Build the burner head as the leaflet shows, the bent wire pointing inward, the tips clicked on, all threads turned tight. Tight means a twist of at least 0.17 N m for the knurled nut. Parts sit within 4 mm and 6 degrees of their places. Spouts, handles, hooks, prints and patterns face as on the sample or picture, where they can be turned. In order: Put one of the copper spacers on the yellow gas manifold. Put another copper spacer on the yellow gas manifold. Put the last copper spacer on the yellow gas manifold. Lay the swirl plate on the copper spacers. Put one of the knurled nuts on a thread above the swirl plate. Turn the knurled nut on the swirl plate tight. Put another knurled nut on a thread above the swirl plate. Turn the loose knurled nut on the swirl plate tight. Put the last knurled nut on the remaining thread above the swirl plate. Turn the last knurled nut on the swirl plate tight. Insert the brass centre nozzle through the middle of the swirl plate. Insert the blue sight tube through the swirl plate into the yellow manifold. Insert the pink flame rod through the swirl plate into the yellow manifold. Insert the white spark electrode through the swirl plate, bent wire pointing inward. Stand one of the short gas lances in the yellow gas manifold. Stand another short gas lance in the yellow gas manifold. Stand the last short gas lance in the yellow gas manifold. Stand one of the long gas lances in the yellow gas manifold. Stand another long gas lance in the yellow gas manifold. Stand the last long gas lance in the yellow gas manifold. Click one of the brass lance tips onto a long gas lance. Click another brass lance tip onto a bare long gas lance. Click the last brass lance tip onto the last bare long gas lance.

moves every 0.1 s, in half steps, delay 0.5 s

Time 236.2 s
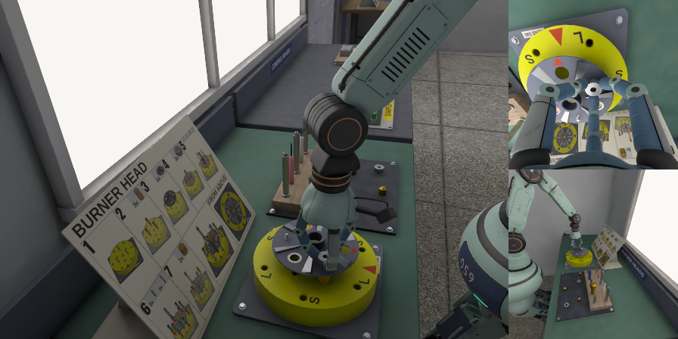C531 R533622376500600500406500465022t500482646i517509646m484511646e594497389

R501498501500620500500
R501498501500618500500
R501500501500618500500
R501500501500620500500
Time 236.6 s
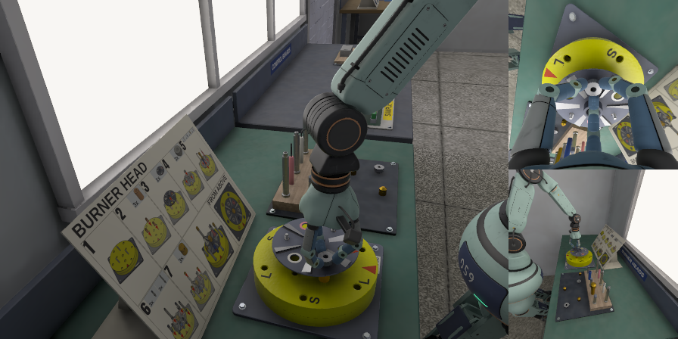C531 R532622376500600500413500550022t500482646i517509646m484510646e593497389

R501498501500616500500
R501500501500620500500
R501500501500618500500
R501498501500608500500m510490494
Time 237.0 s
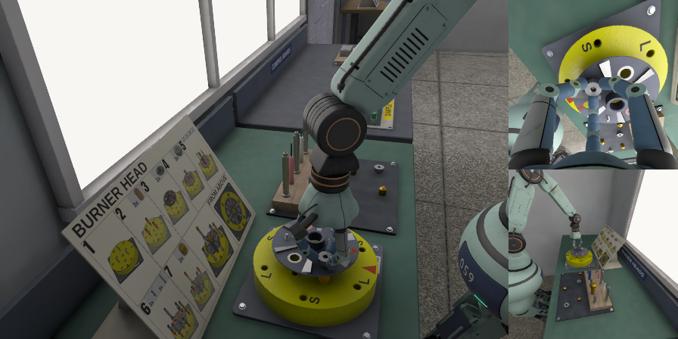C531 R532622376500600500496500600022t500481646i517509646m484510646e593497389

R501498501500568500500
R501500501500524500500
hold
hold
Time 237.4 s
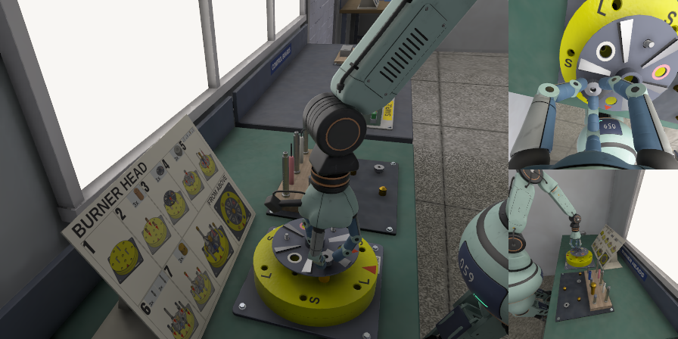C531 R532622376500600500567500574022t500481646i516509646m483510646e593497389

Rt500509497i491496496m509493496
Rt500503499i497498499m503498499
Rt500499500i501501500m499501500
Rt500497500i503502500m497502500
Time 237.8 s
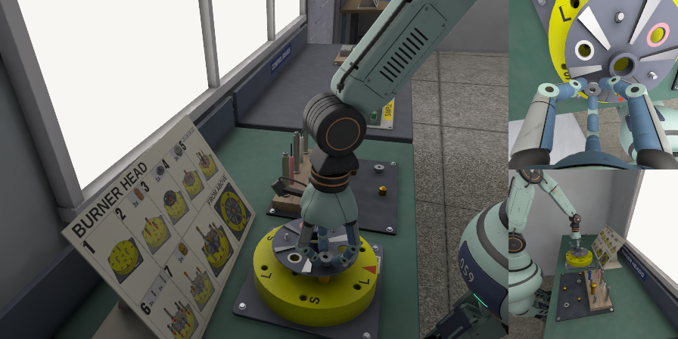C531 R532622377500600500586500550023t500480647i516509646m482509646e593497389

Rt500496500i504502500m496502500
Ri503502500
Rm499501500
Rm500501500
R499498499501492501500
R499492499501452501500
R500486500500408500500
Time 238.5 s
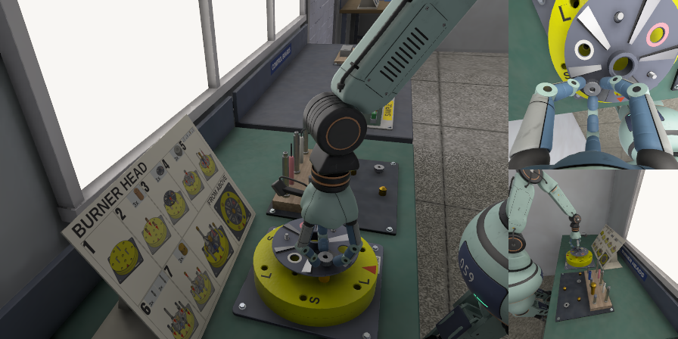C531 R533622377500600500586500550029t500477647i519510646m479511646e593497389

R500490500500384500500i501501501
R500496500501382499500t500499500
R500500500501382499500
R500500500500382500500i501501500
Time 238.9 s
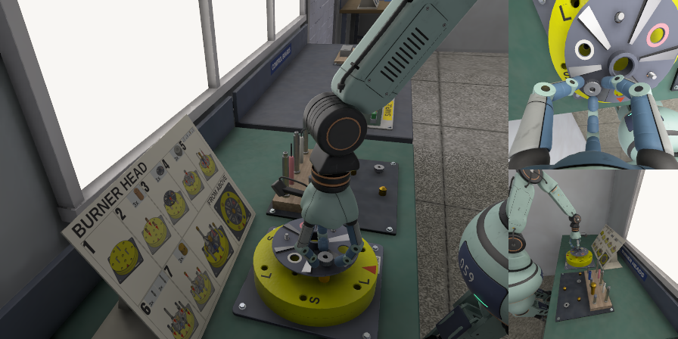C531 R532621377500600500583500556032t500476647i520511646m479512647e594496389

R501500501500380500500
R501500501501380499500
R500500500501382499500
R499500499500382500500
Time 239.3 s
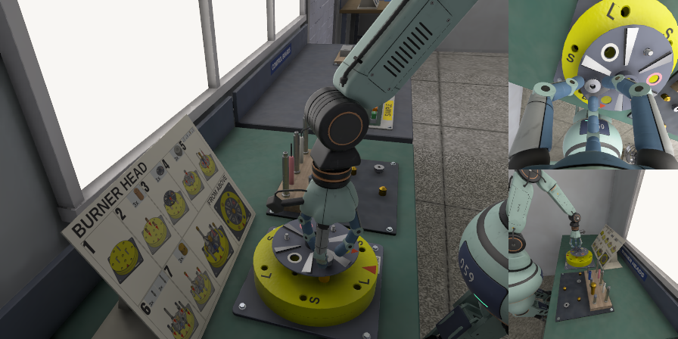C531 R532620377500600500514500599033t500475647i521512647m479512647e595496389

R500500500500382500500
R500500500501380499500
R500500500501380499500
R500500500500382500500
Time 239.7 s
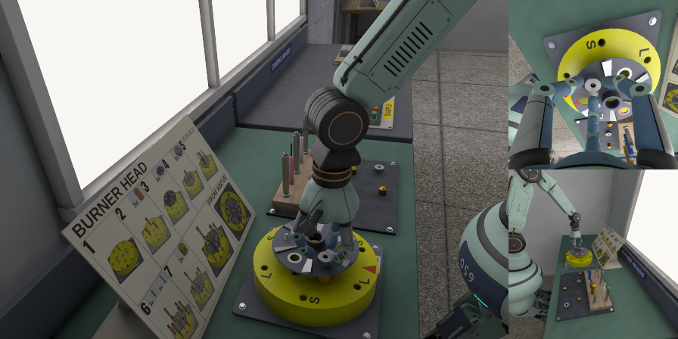C531 R533620377500600500431500573034t500475647i522513647m479512647e595496389

R500500500500382500500
R500500500501382499500
R500500500501382499500
R500500500500382500500
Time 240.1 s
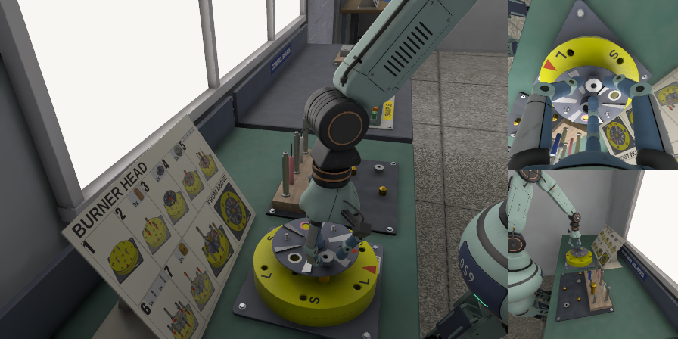C531 R532620377500600500400500494034t500475647i522513647m479512647e595496389

R500500500500380500500
R500500500500382500500
R500500500500384500500
R500502500501382501500
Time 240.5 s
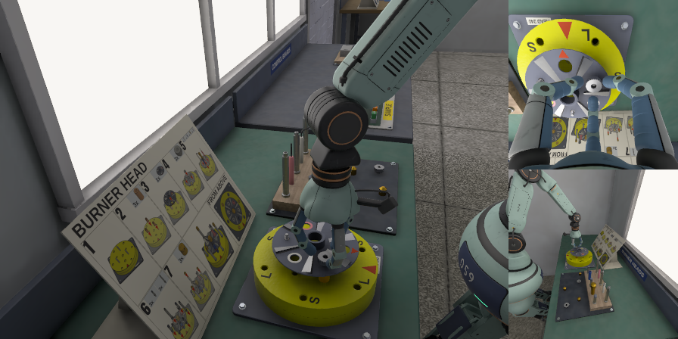C531 R532620377500600500442500419034t500475647i522513647m479512647e595496389

R500504500501382501500
R500506500501382499500
R500508500501382499500
R500510500500390500500
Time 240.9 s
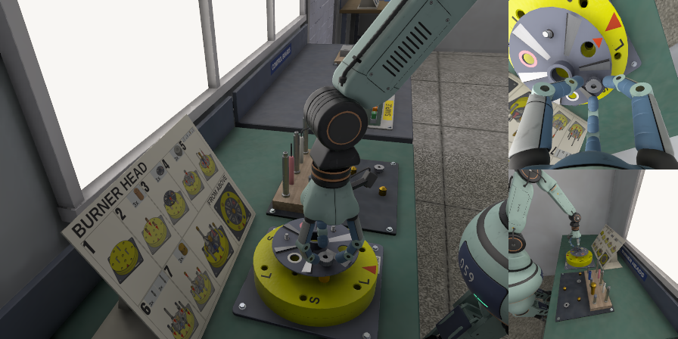C531 R532620377500600500526500404034t500475647i522513647m479512647e595496389

R500506500500432500500
hold
hold
hold
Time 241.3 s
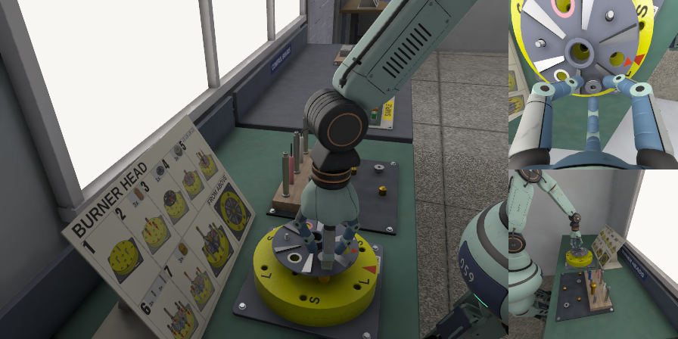C531 R532621377500600500592500460034t500475647i522513647m479512647e594497389

Rt500506500i496497500m504498500
hold
Rt500506500i496497500m504498500
Rt500506500i495498500m504497500
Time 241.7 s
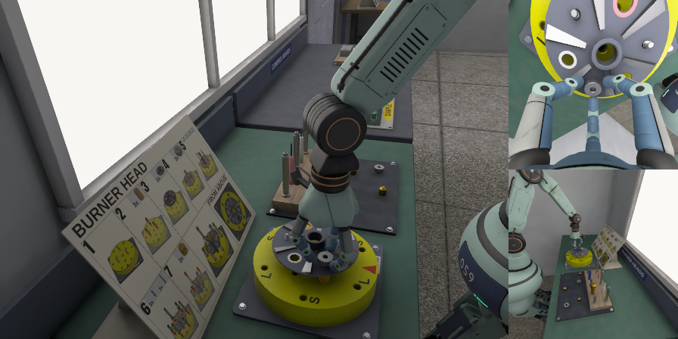C531 R532622377500600500600500500034t500475647i522513647m479512647e593497389

Rt500501499i495498500m500500499
Rt500503499i499500500m501499500
Rt500506497i494497497m507496497
Rt500510496i491494495m512493495
R501500499500526500500t500510496i490494495
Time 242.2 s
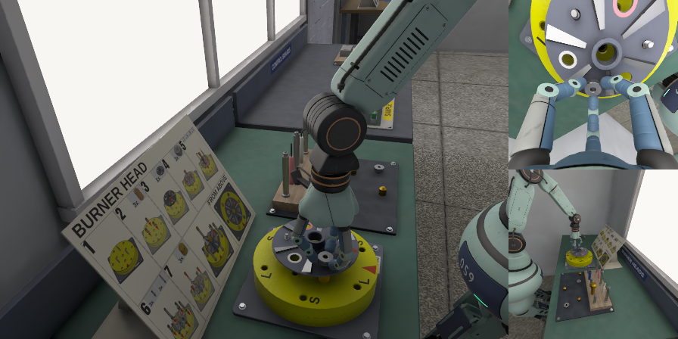C531 R532622377500600500600500500025t500480647i518510647m482511647e593497389

R501500499500572500500
R501500501500604500500
R501500501500614500500t500511495i489495494m511493494
R500500500500616500500i487494493m512492493
R500500500499618501500t500513495i486493493m514491493
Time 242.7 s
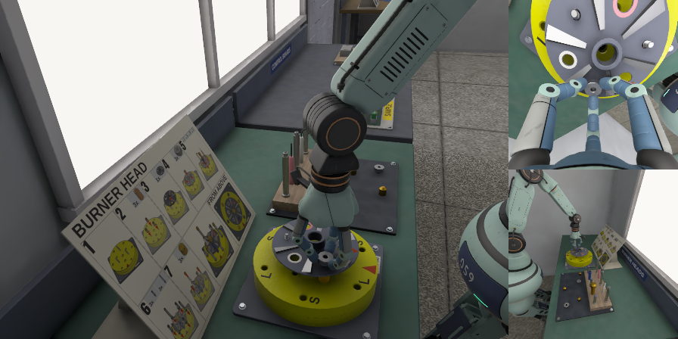C531 R532622377500600500600500498022t500481647i516509647m483510647e593497389

R500500500499618501500t500512495
R500500500500616500500m513491493
R500500500500618500500
R500500500500618500500
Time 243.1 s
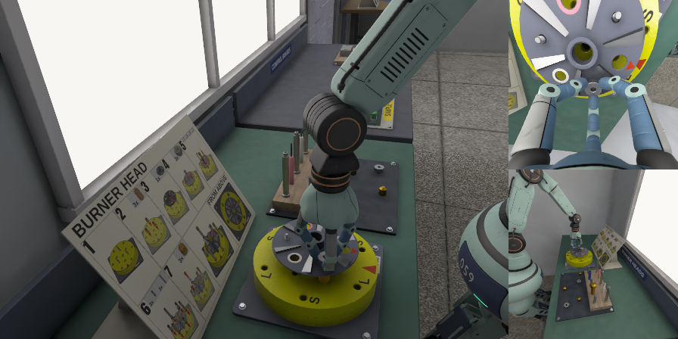C531 R532622377500600500571500429022t500482647i516509646m483510647e593497389

R500500500500616500500
R500500500499618501500
R499500501499616501500
R499500501499616499500t500510496i488495494m510490494
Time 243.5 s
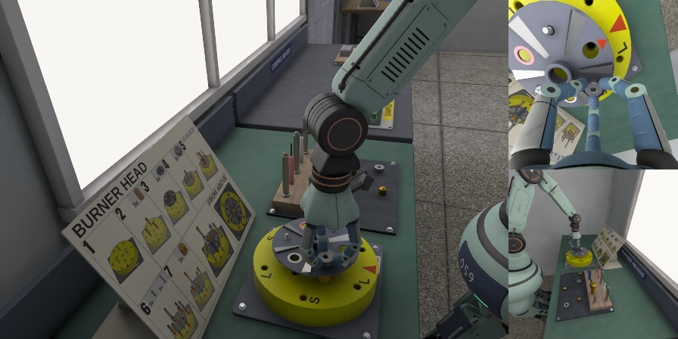C531 R533622377500600500491500400022t500482647i516509646m483510647e593497389

R500500500499616499500t500508496i488497495m506490495
R500500500499618501500t500509496i487497494m507490495
R500500500501590501500t500509496i487498495m506490496
R499500501500544500500
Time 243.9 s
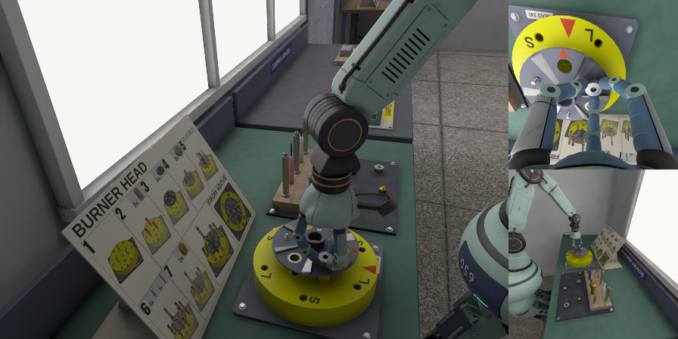C531 R533622376500600500417500444022t500482647i517508646m484511646e593497389

R499500501500514500500t500510496i485498494m507489495
Rt500511495i484497493m508487494
Rt500512494i482497492m509487493
Rm509486493
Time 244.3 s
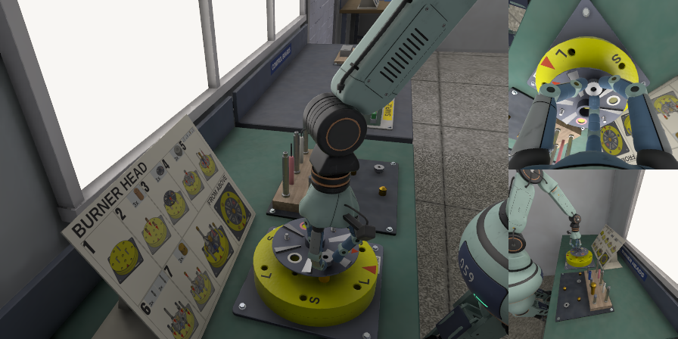C531 R533622376500600500403500525022t500482647i518508646m485511646e593497389

Rt500518491i475493487m516482488
Rt500526485i466487477m526477479
R500498500500510500500t500528484i465486475m527476477
R500498500500526500500i465487475
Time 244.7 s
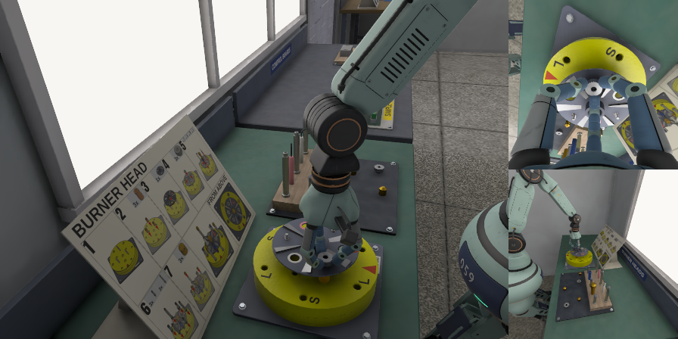C531 R533622376500600500407500536022t500482647i518507646m485511646e593497389

R500498500500528500500t500527484i465488476
R499498501500516500500t501526485i466489477m525476478
hold
hold
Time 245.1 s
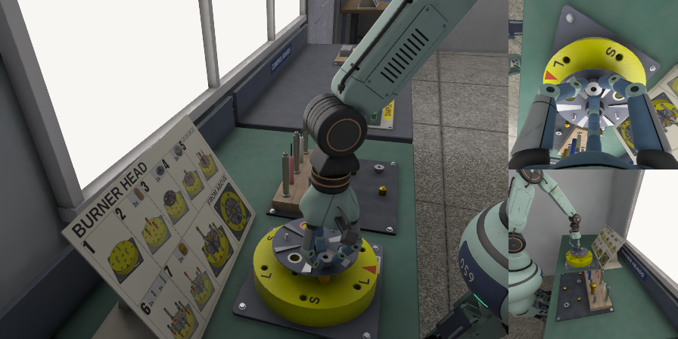C531 R532622376500600500407500536020t500482646i517507646m486511646e593497389

R500498500500518500500t501526485i466490477m524475479
R500498500500534500500
R500498503500524503500
R500498503500510503500t501526485i465491477m523474478
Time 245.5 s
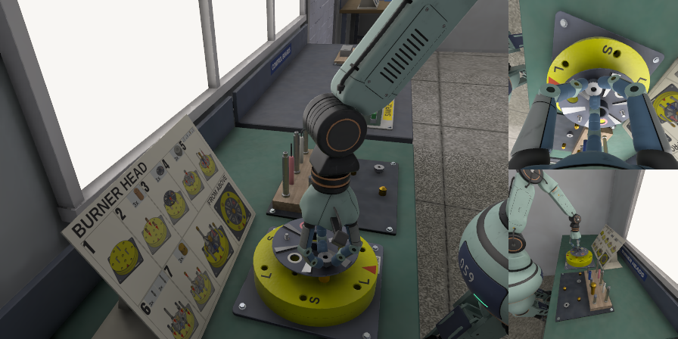C531 R532622376501600500413500549020t500482646i517506646m486511646e593497389

hold
Rt501526485i464492477m522473479
R499498501500504500500
R499498501500518500500
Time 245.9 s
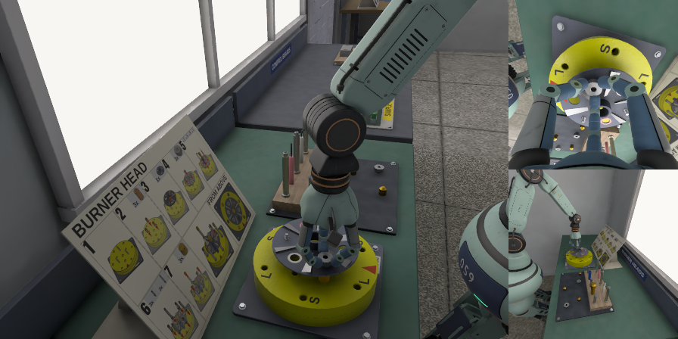C531 R532622376501600500421500561020t500482646i517506646m486511646e593497389

R499498501500532500500
R499498501500524500500t501526485i464493477m522473478
R499498501500510500500
hold
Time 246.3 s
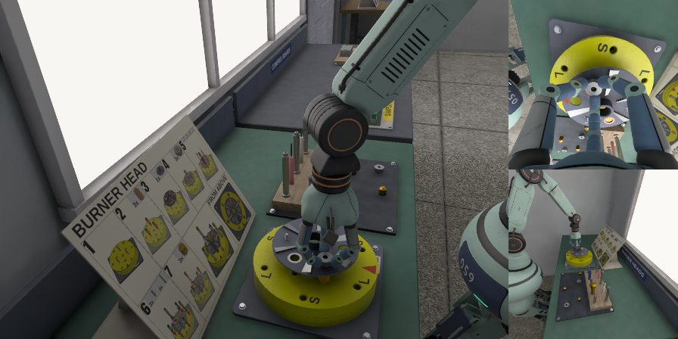C531 R533622376500600500422500562020t500482646i518506646m486511646e593497389

Rt501526485i463494477m522472478
Rt501520490i470492483m520479484
Rt500507497i490498496m507492496
Rt500499500i501500500m499500500
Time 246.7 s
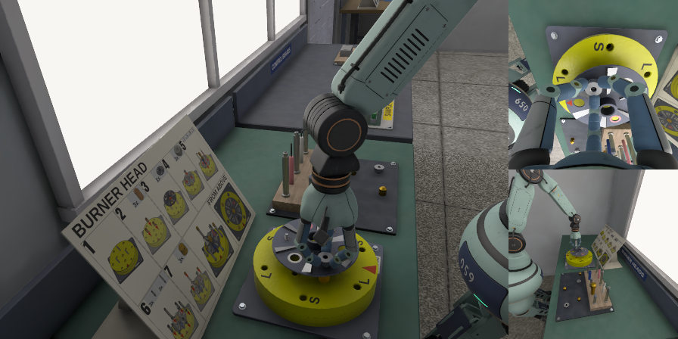C531 R533622376500600500432500573020t500482646i518506646m486511646e593497389

Rt500497500i502502500m497501500
Rt500496500i503504500m495502500
R500500500t500490499i507509500m489504500
Rt500490499m490503500
Rt500494499i504506500m493502500
Rt500498500
